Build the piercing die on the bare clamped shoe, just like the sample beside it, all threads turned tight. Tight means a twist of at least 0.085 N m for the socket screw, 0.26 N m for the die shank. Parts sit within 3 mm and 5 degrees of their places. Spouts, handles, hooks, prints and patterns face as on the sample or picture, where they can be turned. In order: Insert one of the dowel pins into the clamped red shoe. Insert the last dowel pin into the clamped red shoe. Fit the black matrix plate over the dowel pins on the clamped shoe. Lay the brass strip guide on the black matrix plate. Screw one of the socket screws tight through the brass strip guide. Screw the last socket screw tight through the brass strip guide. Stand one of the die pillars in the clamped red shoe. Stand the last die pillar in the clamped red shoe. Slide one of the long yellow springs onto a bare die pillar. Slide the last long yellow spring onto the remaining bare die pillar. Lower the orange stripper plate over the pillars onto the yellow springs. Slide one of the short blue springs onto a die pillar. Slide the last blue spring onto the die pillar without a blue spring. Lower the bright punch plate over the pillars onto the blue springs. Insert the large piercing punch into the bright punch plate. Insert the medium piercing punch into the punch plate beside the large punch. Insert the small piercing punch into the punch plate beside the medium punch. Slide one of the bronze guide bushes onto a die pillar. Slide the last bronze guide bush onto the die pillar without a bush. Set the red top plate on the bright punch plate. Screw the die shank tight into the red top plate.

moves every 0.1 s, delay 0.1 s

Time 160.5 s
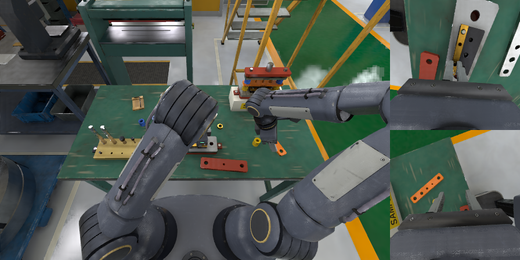C556 R579643330550586487475500403052e582542287 L505676348499600500507500600008e494557299 E500556

L500499499500555500500
L500499499500556500500
L500499499500556499500
L500499500499555499500
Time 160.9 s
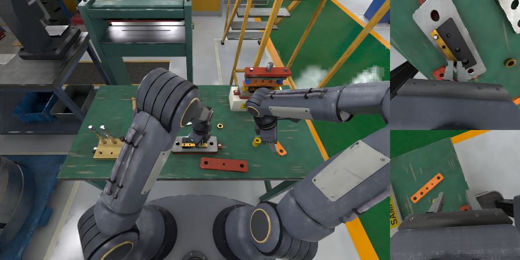C556 R579643330550586487475500403052e582542287 L505676347499600501576500565008e485555304 E500556

L500499500499555500500
L500499500500556500500
L500499500500555500500
L500499500500556500500
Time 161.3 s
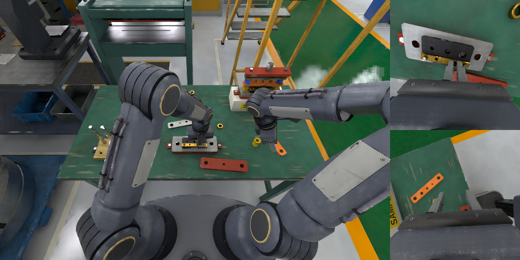C556 R579643330550586487475500403052e582542287 L505676348500600500600500492008e477555310 E500556

L500499500500556500500
L500499500500555500500
L500499499500556499500
L500499499500556499500
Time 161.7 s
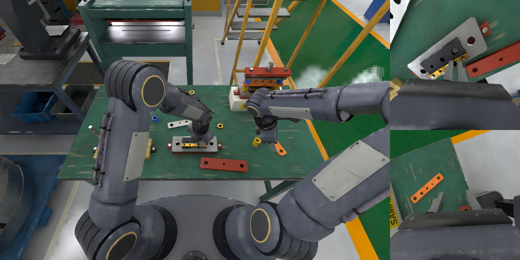C556 R579643330550586487475500403052e582542287 L505676348500600500564500423008e469557315 E500556

L500499499500556500500
L500499499500556500500
L500499499500556500500
L500499499500556500500
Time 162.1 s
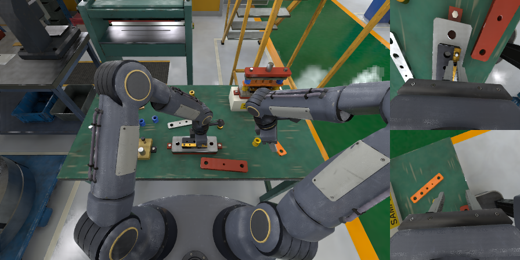C556 R579643330550586487475500403052e582542287 L505677347500600500500500400008e463559318 E500556

L500499499500556500500
L500499499500555499500
L500499499500556499500
L500499499500555500500
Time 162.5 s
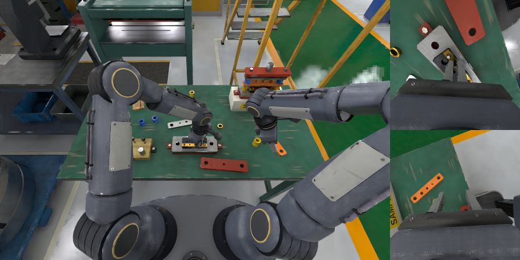C556 R579643330550586487475500403052e582542287 L505677347500600500428500431008e456563322 E500556

L500499499500555500500
L500499499500556500500
L500499499500555500500
L500499499500555500500
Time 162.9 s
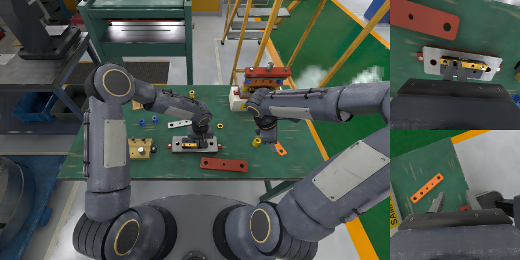C556 R579643330550586487475500403052e582542287 L505677347500600501401500512008e448568326 E500556

L500499499499556500500
L500499499499552500510
L500499499500533500507
hold
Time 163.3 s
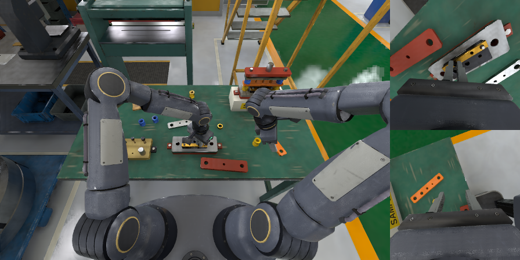C556 R579643330550586487475500403052e582542287 L505677347500600500428500570009e445572328 E500556

L499500499500502500500
L499500499500497500500
L499500499500478500500
L500499499500457500500
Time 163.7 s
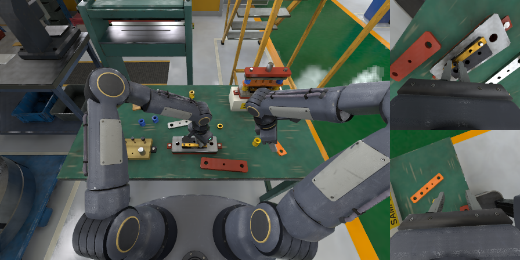C556 R579643330550586487475500403052e582542287 L506677348500600500424500565015e445572328 E500556

L500499499500445500500
L499499499500445500500
L499500499500445500500
L499500499501444500500
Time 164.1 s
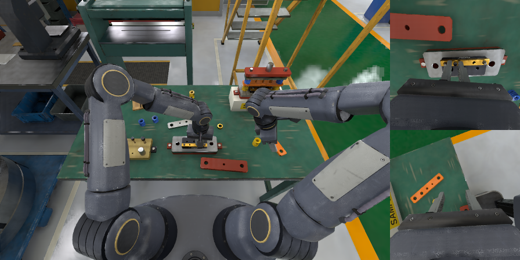C556 R579643330550586487475500403052e582542287 L505677348500600500400500503015e448569326 E500556

L499499499501445500500
L499499499500444500500
L500499499500445500500
L500499499500444500500
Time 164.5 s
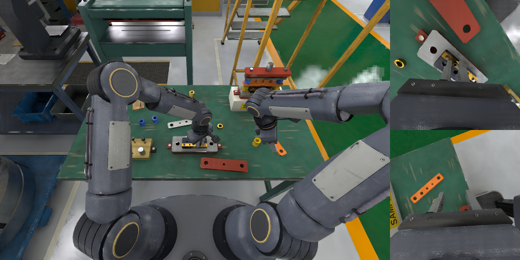C556 R579643330550586487475500403052e582542287 L505677348500600500429500430015e454564323 E500556

L500499499500445500500
L499499499500445500500
L499499499500444500500
L499500499500445500500
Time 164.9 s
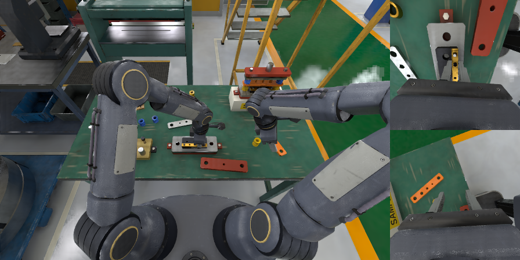C556 R579643330550586487475500403052e582542287 L506676348500600500500500400015e461560319 E500556

L499500499500445500500
L499499499500445500500
L499499499500443500500
L499499499500444500500
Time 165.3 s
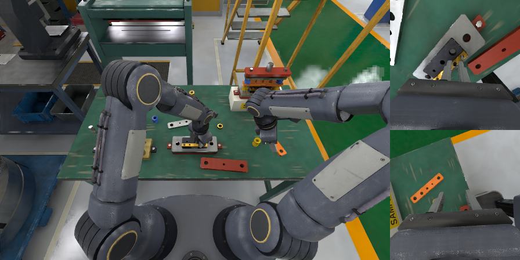C556 R579643330550586487475500403052e582542287 L505677348500600500571500430015e469557315 E500556

L500500499500445500500
L500500499500444500500
L499499499501445500500
L499499499501444500500
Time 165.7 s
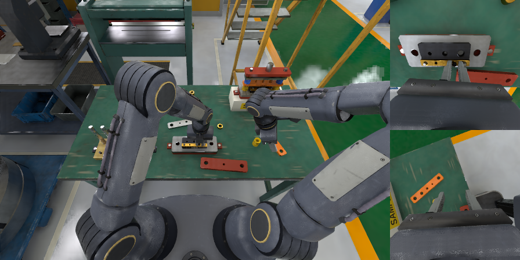C556 R579643330550586487475500403052e582542287 L506677348500600500600500502015e477555310 E500556

L499499499500445500500
L499500499500444500500
L499499499500445500500
L499499499500444500500
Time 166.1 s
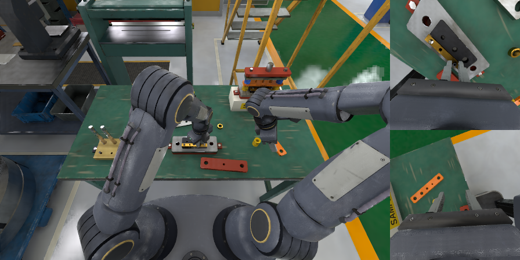C556 R579643330550586487475500403052e582542287 L505677348500600500569500573015e485555305 E500556

L500499499500445500500
L500500499500444500500
L499500499501445500500
L499499499501445500500
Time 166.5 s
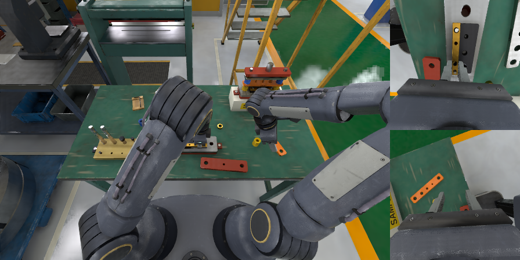C556 R579643330550586487475500403052e582542287 L506677348500600500496500600015e494557300 E500556

L499499499500445500500
L499499499500444500500
L499500499500445500500
L499500499501448500500
